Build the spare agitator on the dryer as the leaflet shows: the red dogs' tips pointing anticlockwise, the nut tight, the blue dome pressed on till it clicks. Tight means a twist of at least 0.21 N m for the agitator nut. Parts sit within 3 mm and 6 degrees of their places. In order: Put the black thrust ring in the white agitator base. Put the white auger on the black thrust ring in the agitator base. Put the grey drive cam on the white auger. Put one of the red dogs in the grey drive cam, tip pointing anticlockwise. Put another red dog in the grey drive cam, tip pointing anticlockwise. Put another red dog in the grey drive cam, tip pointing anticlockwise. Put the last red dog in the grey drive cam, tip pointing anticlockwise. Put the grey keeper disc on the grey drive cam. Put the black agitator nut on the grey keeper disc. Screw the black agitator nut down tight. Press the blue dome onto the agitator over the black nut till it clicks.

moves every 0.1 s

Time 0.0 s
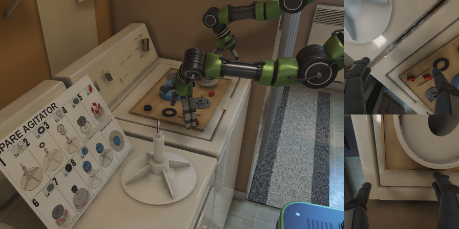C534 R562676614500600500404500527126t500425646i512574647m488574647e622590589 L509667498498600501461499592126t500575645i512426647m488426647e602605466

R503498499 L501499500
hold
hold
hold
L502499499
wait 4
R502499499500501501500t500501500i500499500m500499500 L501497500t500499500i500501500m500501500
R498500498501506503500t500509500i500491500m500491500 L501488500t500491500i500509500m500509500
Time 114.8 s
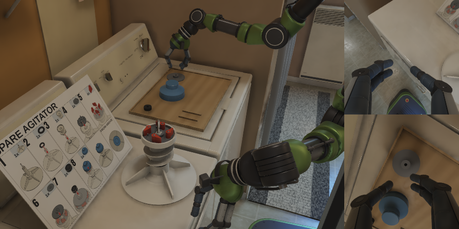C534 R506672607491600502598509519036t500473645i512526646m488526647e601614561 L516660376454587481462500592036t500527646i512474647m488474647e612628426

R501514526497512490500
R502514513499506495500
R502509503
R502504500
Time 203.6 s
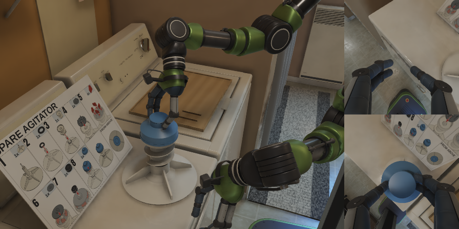C534 R490636446470594485452499588051t500466645i512533647m488534647e577596504 L516660376454587481462500592036t500527646i512474647m488474647e613628426

Rt500497500i500503500m500503500
Rt500496500i500505500m500504500
Rt500494500i500505500m500505500
Rt500496500m500503500
hold
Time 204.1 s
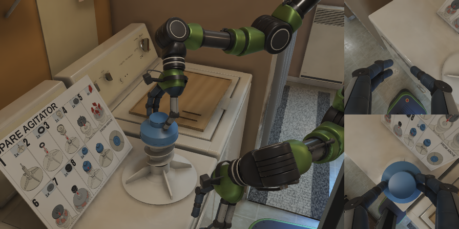C534 R490637446470594485452499588062t500460645i512538647m488539647e577596504 L516660376454587481462500592036t500527646i512474647m488474647e613628426

hold
hold
Ri500501500
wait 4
R502498501
hold
R502499502
hold
hold
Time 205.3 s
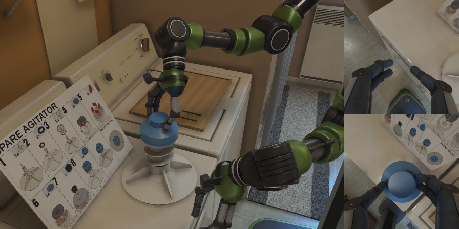C534 R490636446470594485452499588062t500460645i512539647m488539647e577596504 L516660376454587481462500592036t500527646i512474647m488474647e613628426

R502499501
hold
R502497500
R502490500
R503482502
R510474508
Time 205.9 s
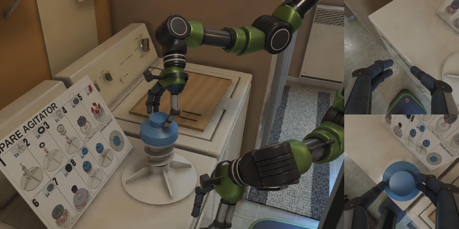C534 R491634446470594485452499588062t500460645i512539647m488539647e577596504 L516660376454587481462500592036t500527646i512474647m488474647e613628426

R521471516
R535474524501500500500
R545480529 L502499501
R551486530
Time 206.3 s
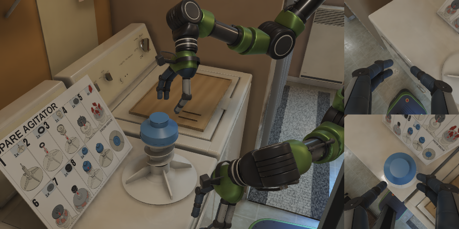C534 R500625453470594486452498588062t500460645i512539647m488539647e584603508 L516660376454587481462500592036t500527646i512474647m488474647e613628426

R551489528
R546491524
R538493520500500499500
R529495516
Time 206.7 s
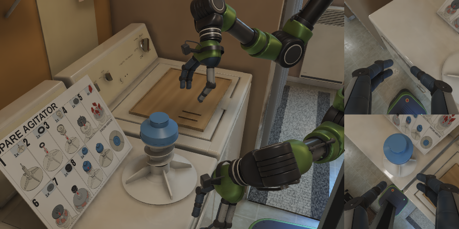C534 R516622461470594486452498588062t500460645i512539647m488539647e594612513 L517660376454587481462500592036t500527646i512474647m488474647e613628426

R522496511
hold
R507499503500500500500
hold
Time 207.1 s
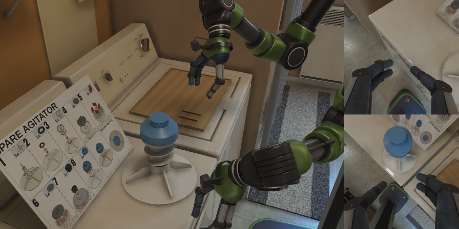C534 R521621464470594486452498588062t500460645i512539647m488539647e597615515 L516660376454587481462500592036t500527646i512474647m488474647e613628426

hold
hold
hold
hold
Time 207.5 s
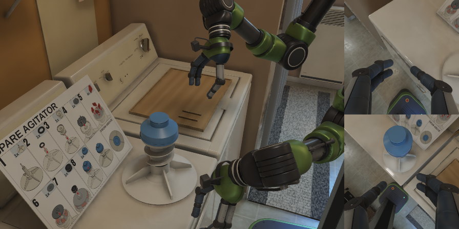C534 R522621464470594486452498588062t500460645i512539647m488539647e598615515 L516660376454587481462500592036t500527646i512474647m488474647e613628426

hold
hold
hold
hold
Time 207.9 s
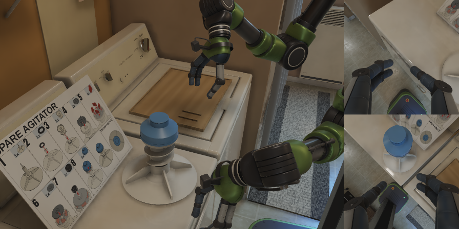C534 R522621464470594486452498588062t500460645i512539647m488539647e597615515 L516660376454587481462500592036t500527646i512474647m488474647e613628426

done
